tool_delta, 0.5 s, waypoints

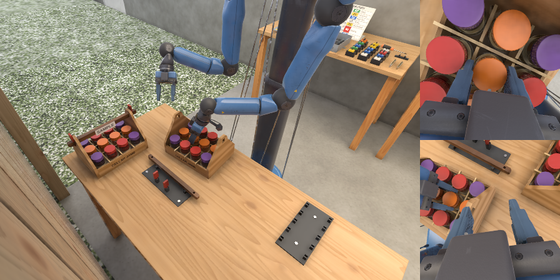R -203 684 998, -3 77 -64, -100 0 5, 57. L -70 848 906, -31 94 13, 39 0 92, 49. Base. Camera 1759, 1 69 72, 100 -1 0

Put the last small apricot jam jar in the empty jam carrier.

R500500499 L500500500500500500515 B500500500
